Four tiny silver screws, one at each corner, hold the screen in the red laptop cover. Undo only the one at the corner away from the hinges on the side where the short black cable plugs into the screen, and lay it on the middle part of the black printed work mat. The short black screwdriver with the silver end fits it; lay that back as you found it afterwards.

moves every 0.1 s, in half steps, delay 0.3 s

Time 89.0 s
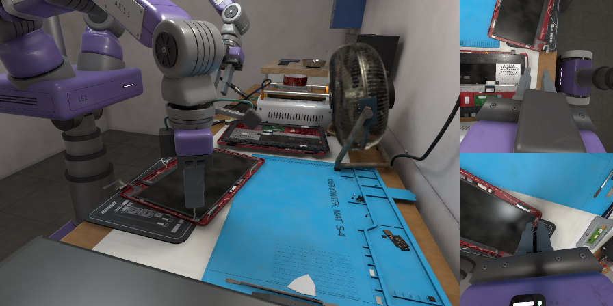C524 R493564341500600500531500405010e438481386 L497540443479582447407500536024e467456524

R499512498500392500500
R499512498500394500500
R499512498500402500500
R500512500500414500500
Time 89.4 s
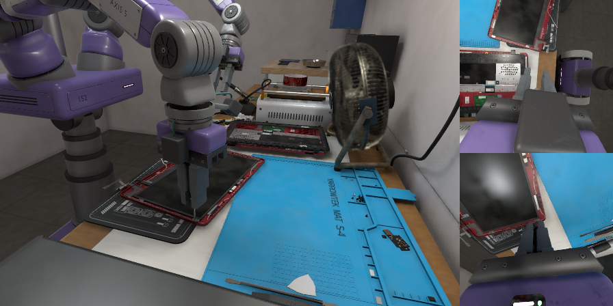C524 R493564341500600500590500456010e437480384 L497540443479582447407500536024e467456524

R500512500500436500500
R500512500500456500500
R500512500500476500500
hold
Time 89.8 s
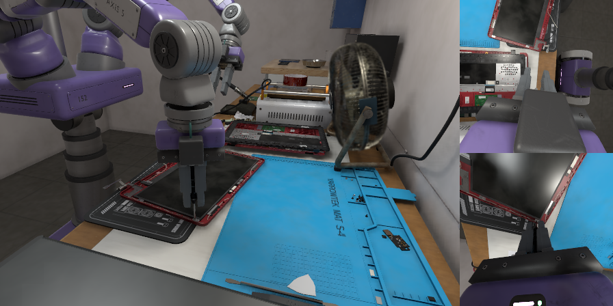C524 R493564341500600500598500521010e435480382 L497540443479582447407500536024e467456524

hold
R500512500500484500500
R500512500500468500500
R500512500500444500500
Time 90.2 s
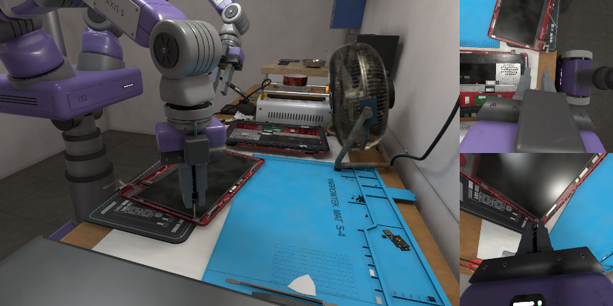C524 R492564341500600500594500534010e435480382 L497540443479582447407500536024e467456524

R499512498500424500500
R499512498500406500500
R499512498500396500500
R500512500498392501500
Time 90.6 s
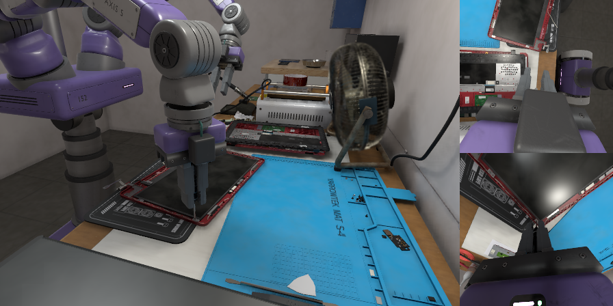C524 R492564341500600500579500561010e435480381 L497540443479582447407500536024e467456524

R500512500498390501500
R500512500500388500500
R499512498501388502500
R500512500500390500500
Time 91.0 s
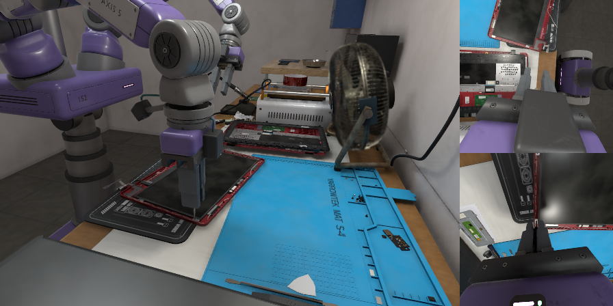C524 R492564341500600500516500599010e433480380 L497540443479582447407500536024e467456524

R500512500500390500500
R500514500500390500500
R500514500501390502500
R500512500501390502500
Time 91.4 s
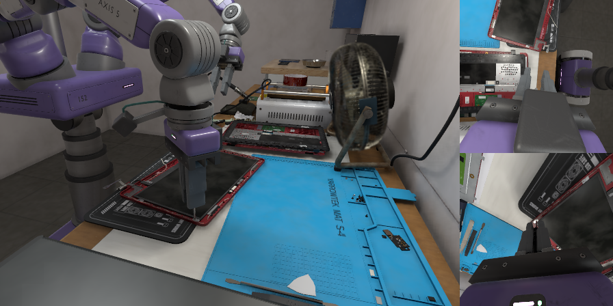C524 R492564341500600500439501580010e432481378 L497540443479582447407500536024e467456524

R500512500500390500500
R500514500500388500500
R500514500500390500500
R500514500500400500500
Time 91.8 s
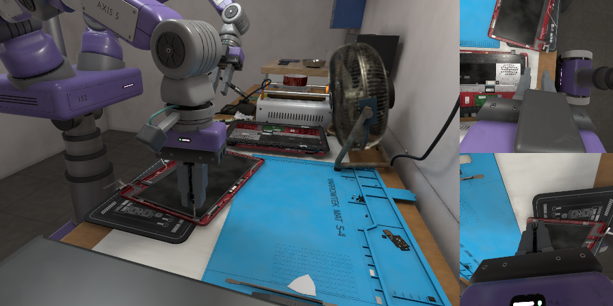C524 R493564341500600500401500511010e431483377 L497540443479582447407500536024e467456524

R500514500500412500500
R500512500500434500500
R500514500500456500500
R500514500500476500500
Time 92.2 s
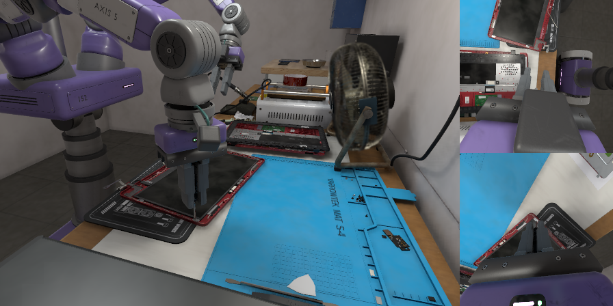C524 R493564341500600500420500440010e430483375 L497540443479582447407500536024e467456524

hold
hold
hold
R500502500
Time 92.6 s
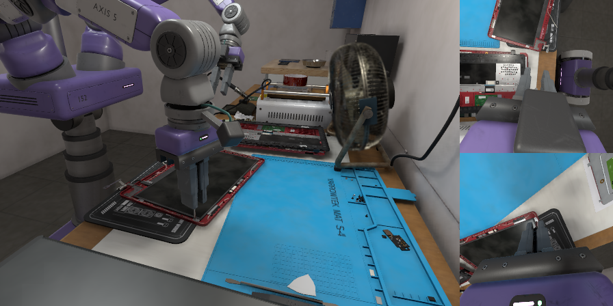C524 R493564341500600500439500421010e429483375 L497540443479582447407500536024e467456524

R500492500500500500500
R500490500500514500500
R499490498500534500500
R500496500500558500500
R500500500500580500500
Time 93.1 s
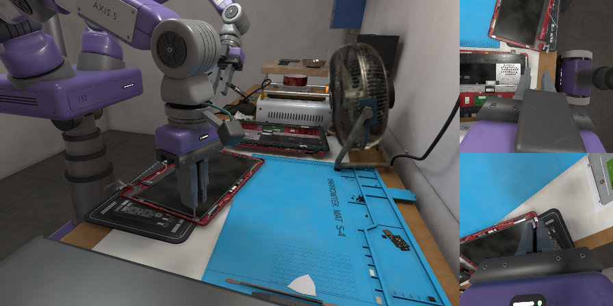C524 R493564341500600500440500420010e429482375 L498541443479582447407500536024e467456524

R500500500500598500500
R500498500500608500500
R500500500500614500500
R500500500500616500500
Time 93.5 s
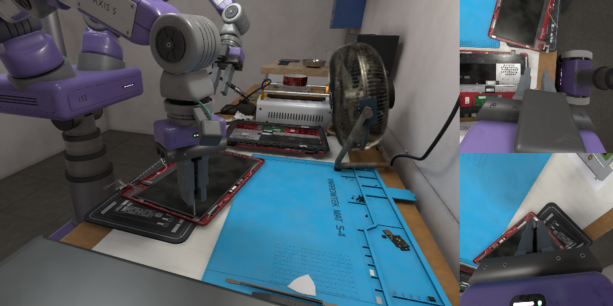C524 R492563341500600500413500451010e430481375 L497540443479582447407500536024e467456524

R500500500500616500500
R498500501500616500500
R499500503500614500500
R500500500500614500500
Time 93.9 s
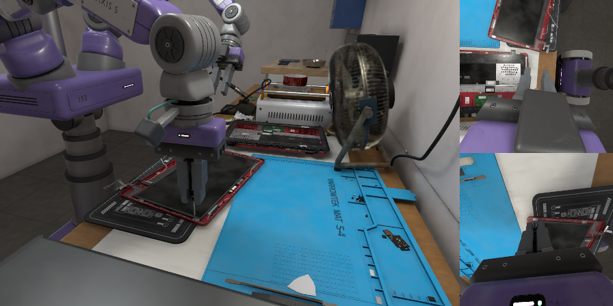C524 R492562341500600500405500533010e431480377 L497540443479582447407500536024e467456524

R500500500500616500500
R500500500500616500500
R500500500500616500500
R501500502500616500500
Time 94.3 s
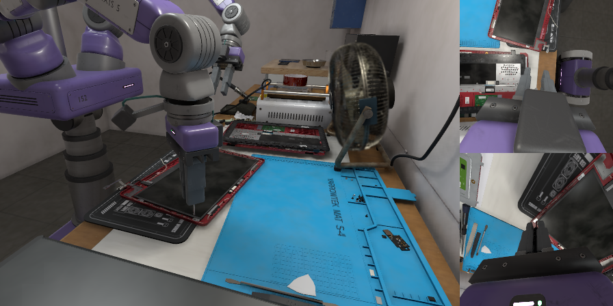C524 R492562341500600500463500593010e432479379 L497540443479582447407500536024e467456524

R501500502500616500500
R500500500500614500500
R500500500500614500500
R500500500500616500500
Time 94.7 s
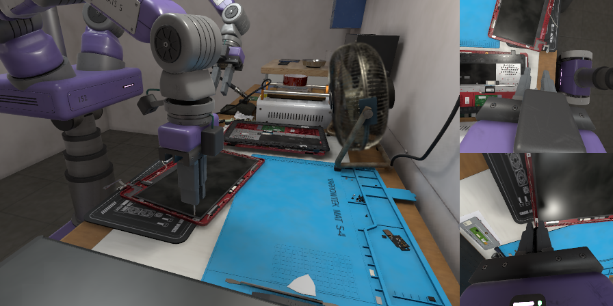C524 R492562341500600500548500588010e434479381 L497540443479582447407500536024e467456524

R500500500500616500500
R500500500499616498500
R500500500499616498500
R502500499500614500500
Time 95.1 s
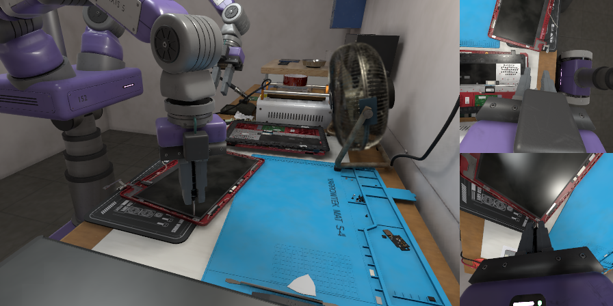C524 R492562341500600500598500520010e436479383 L497540443479582447407500536024e467456524

R500502500500614500500
R500502500500616500500
R500500500500616500500
R500500500500614500500
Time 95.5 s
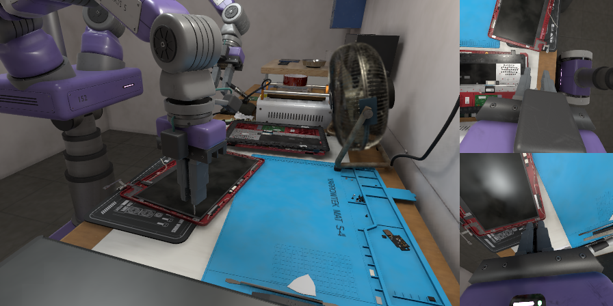C524 R493562341500600500579500439010e437479385 L497540443479582447407500536024e467456524

R501500497500604500500
R500502500500590500500
R500502500500568500500
R500500500500546500500
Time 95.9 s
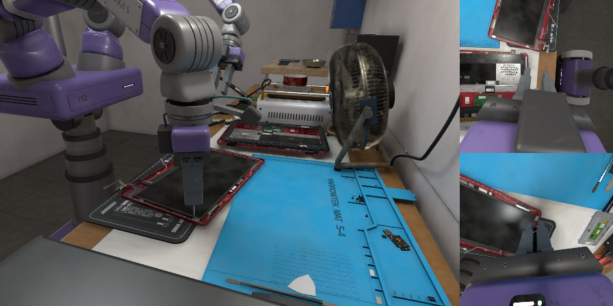C524 R493563341500600500504500400010e439479387 L497540443479582447407500536024e467456524

R500502500500524500500
R499504498
R499506498
R500506500
